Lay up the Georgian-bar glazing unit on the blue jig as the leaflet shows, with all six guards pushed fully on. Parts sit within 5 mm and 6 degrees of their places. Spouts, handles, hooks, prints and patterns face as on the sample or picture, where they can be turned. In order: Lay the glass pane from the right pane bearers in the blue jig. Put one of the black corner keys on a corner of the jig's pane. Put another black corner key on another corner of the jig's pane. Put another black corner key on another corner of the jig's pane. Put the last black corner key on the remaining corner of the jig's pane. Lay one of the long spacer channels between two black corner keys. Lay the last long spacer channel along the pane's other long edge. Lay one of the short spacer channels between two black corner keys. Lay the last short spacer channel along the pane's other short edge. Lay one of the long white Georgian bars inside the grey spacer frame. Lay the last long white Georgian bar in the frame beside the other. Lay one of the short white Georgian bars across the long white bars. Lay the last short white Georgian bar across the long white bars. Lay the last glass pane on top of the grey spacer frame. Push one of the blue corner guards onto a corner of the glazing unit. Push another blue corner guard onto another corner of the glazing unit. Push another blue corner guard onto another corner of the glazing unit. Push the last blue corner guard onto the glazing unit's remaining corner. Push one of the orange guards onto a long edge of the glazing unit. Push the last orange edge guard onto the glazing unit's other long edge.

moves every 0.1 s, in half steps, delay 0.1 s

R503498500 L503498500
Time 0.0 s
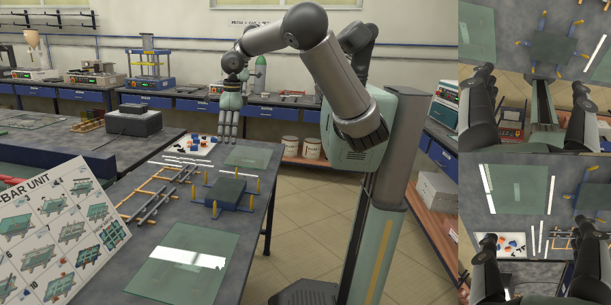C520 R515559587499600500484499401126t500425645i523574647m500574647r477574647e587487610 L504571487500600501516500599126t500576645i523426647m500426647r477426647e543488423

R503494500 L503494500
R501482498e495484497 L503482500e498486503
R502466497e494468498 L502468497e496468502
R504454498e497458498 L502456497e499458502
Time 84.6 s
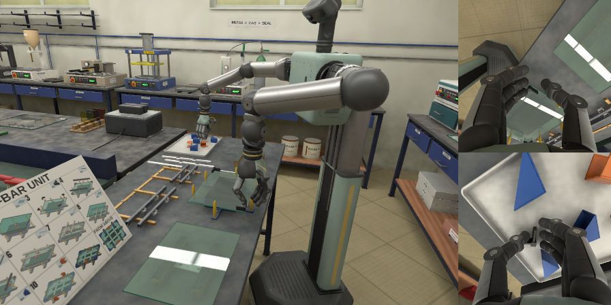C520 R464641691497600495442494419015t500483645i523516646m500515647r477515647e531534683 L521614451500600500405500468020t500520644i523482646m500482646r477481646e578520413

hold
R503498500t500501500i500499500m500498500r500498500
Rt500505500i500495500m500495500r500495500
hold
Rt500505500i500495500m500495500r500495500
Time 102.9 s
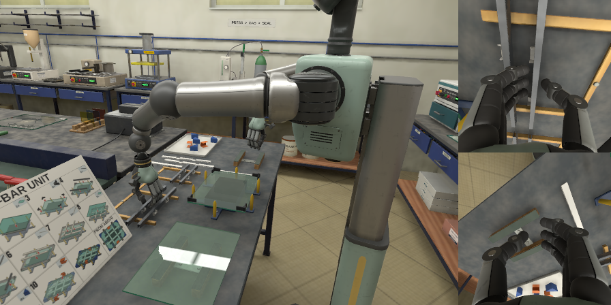C520 R538615585500600500433500426019t500480645i523518646m500518646r477518647e605520604 L427639485505600498404505527019t500519644i523483647m500483646r477483646e464534434

Lt500496500i500505500m500504500r500504500
Li500505500m500504500r500504500
Lt500496500i500505500m500504500r500504500
Lt500501500i500501500m500504500r500505500
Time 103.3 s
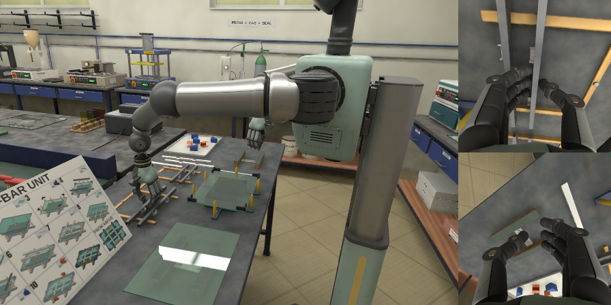C520 R538615585500600500433500426019t500480645i523518646m500518646r477518647e605520604 L427638485505600498404505527010t500515644i523489647m500488646r477487646e464534434

Lm500505500r500505500
Lt500496498i500503498m500502499r500501499
Lt500485494i500508497m500505497r500504497
Lt500477489i500512495m500509496r500508496
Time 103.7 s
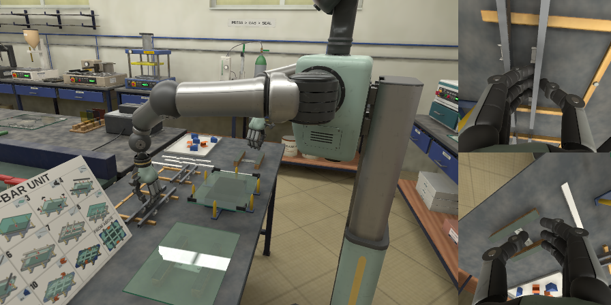C520 R538615585500600500433500426019t500480645i523518646m500518646r477518647e605520604 L427638485505600498404505527007t500516644i523491646m500491647r477491646e464534434

Lt500476488i500513495m500511495r500511495
L502494497m500512495r500512495
L505490496500502500500
L514478498502510501500i500513494
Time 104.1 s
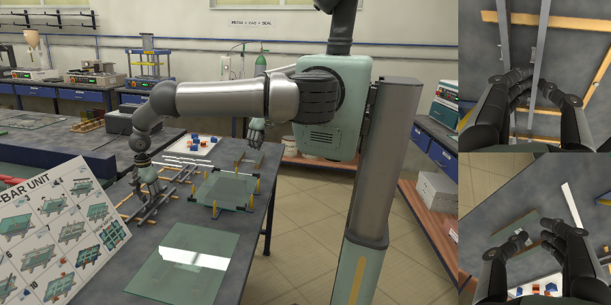C520 R538615585500600500433500426019t500480645i523518646m500518646r477518647e605520604 L427638485505600498404505527004t500513644i523491646m500491646r477490646e464533433

L528466502502524501500
L548450505503544500500
L566440507504560501500
L582438509505574503500
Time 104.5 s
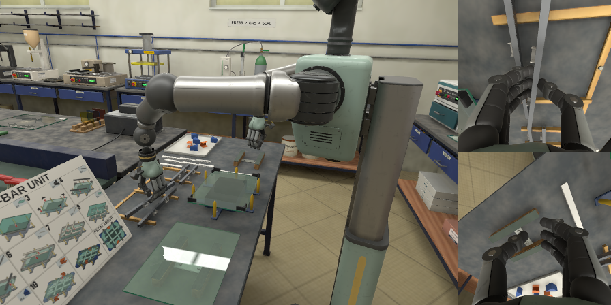C520 R538615585500600500433500426019t500480645i523518646m500518646r477518647e605520604 L435630486504600499413504550004t500513644i523491646m500491646r477490646e462524427

L592444511503584502500
L597458512503586502500
L598474513503586502500
L596488514502586501500e508470520
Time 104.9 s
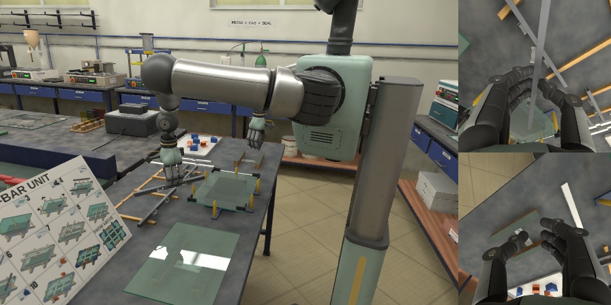C520 R538615585500600500433500426019t500480645i523518646m500518646r477518647e605520604 L455620489501600500459501591004t500513644i523491646m500491646r477490646e463514425

Re496494499 L596498514502586501500e510474531
L597502512500586503500
L597502512500586503500
L598502513500588503500
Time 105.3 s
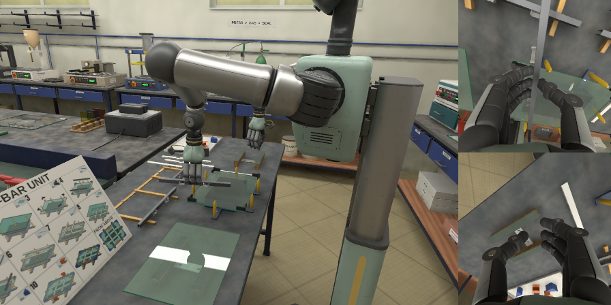C520 R538615585500600500433500426019t500480645i523518646m500518646r477518647e605519604 L476619493498600500523501597004t500513644i523491646m500491646r477490646e465510433

L597502512500586503500
L597502512500586503500
L598502513499586504500
L598502513497586505500e540486579
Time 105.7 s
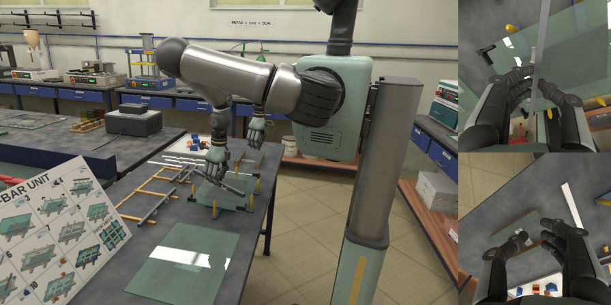C520 R538615585500600500433500426019t500480645i523518646m500518646r477518647e605519604 L494620496496600501572502569004t500513644i523491646m500491646r477490646e469508441

L594502512497584505500e543486577
L594504512498584503500
L588506511498576503500
L571508506498562503500
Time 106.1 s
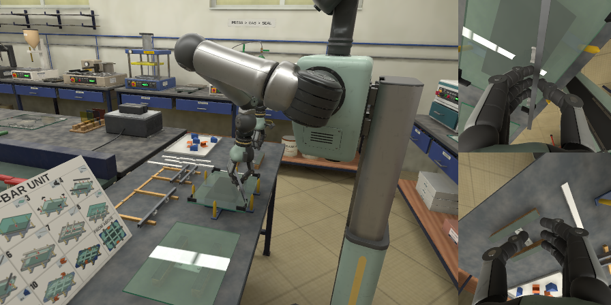C520 R538615586500600500433500426019t500480645i523518646m500518646r477518647e604519604 L517622499493600502600507504004t500513644i523491646m500491646r477490646e481505462

L554510504498546503500
L532508503499528502500
L514506500500512500500
Lt500479489i500514494m500512494
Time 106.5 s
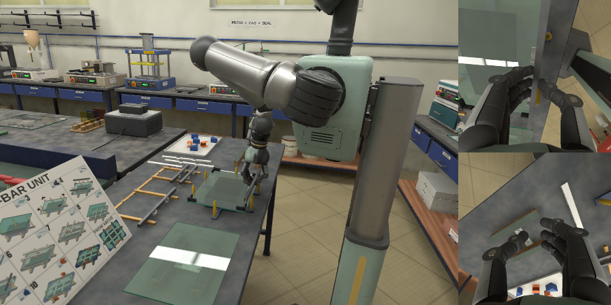C520 R538615585500600500433500426019t500480645i523518646m500518646r477518647e604519604 L527624501491600503596509474004t500513644i523491646m500491646r477490646e486506469

hold
L500498497500500500500
hold
hold
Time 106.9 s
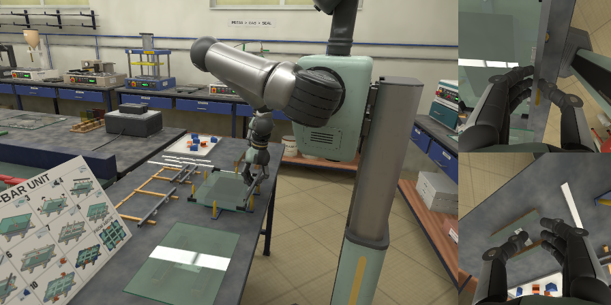C520 R538615585500600500433500426019t500480645i523518646m500518646r477518647e604519604 L527624501492600503596509473004t500513644i523492646m500491646r477490646e486506469

hold
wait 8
L498504499503496500500
L494508501506492499500
L496508499
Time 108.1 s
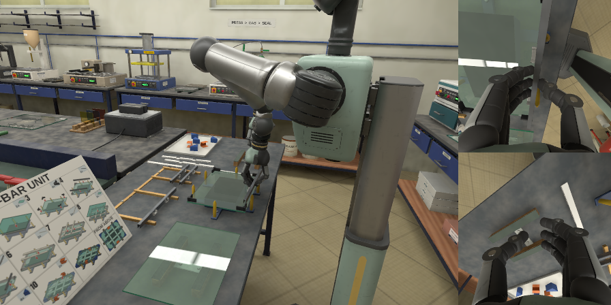C520 R538615585500600500433500426019t500480645i523518646m500518646r477518647e604519604 L527625501492600504596509475004t500513644i523492646m500491646r477490646e485507469

hold
L501504498502500501500
L502506497
L501506496
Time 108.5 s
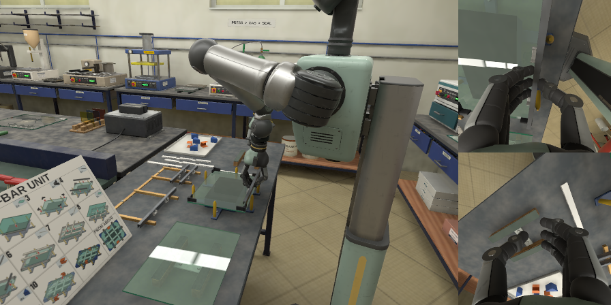C520 R538615585500600500433500426019t500480645i523518646m500518646r477518647e604519604 L526626502491600505597509477004t500513644i523492646m500491646r477490646e485508468

L501504496501500498500
L501502496
L501502496500500500500
L501502496499500502500
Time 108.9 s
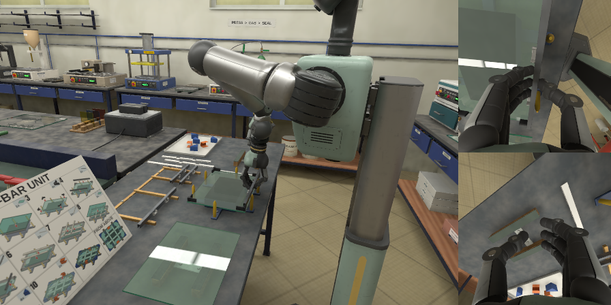C520 R538615585500600500433500426019t500480645i523518646m500518646r477518647e604519604 L526628501492600505597509477004t500513644i523492646m500491646r477490646e484509468

L502504497496500502500
L503508500
L501510498e496522499
L501510498e487530494
